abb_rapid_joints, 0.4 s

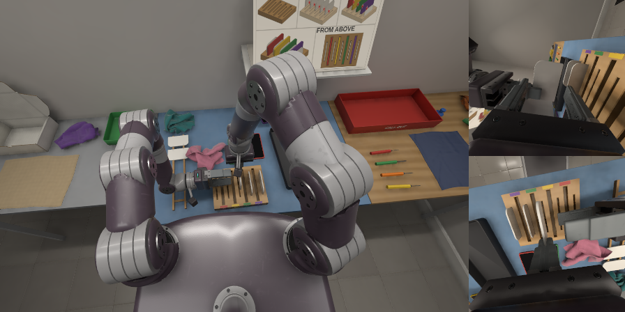R joints -27 29 25 109 0 16 23, 364 -36 962, 1 0 -100, -7 100 0, 3. L joints 9 78 17 104 -94 -87 69, 329 6 942, 7 -100 -2, 3 2 -100, 72. Torso joints 807. Base. Head -3 60. Camera 9 -2 1666, 49 -3 -87, -5 -100 0
T_ROB_R: MoveAbsJ [-26.6,28.5,25.2,109.4,0.2,16.2,22.5], vmax, fine, tool0;
T_ROB_R: g_MoveTo 2.8;
T_ROB_L: MoveAbsJ [8.7,78.1,16.7,104.2,-94.2,-87.3,69.2], vmax, fine, tool0;
T_ROB_L: g_MoveTo 71.8;
Set_torso [806.9];
Set_base [0.0,0.0,0.0];
Set_head [-2.9,60.2];

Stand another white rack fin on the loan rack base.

T_ROB_R: MoveAbsJ [-26.5,32.1,26.6,107.3,0.1,13.3,22.5], vmax, fine, tool0;
T_ROB_R: g_MoveTo 0.1;
T_ROB_L: MoveAbsJ [11.6,72.3,15.1,105.3,-99.8,-76.9,66.9], vmax, fine, tool0;
Set_base [-0.1,0.0,0.0];
Set_head [-3.0,60.1];
